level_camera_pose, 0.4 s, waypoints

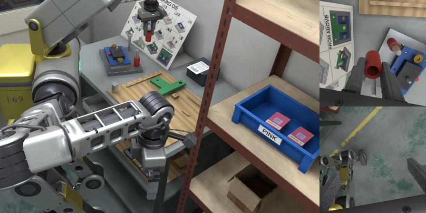R 35 669 532, 0 100 0, 16 0 -99, 110. L 24 797 1476, -1 100 0, -88 0 -48, 25. Base. Camera 985, 6 65 76, 100 -10 0
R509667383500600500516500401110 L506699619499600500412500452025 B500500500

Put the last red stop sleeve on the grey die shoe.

L483701644499600501417499445000
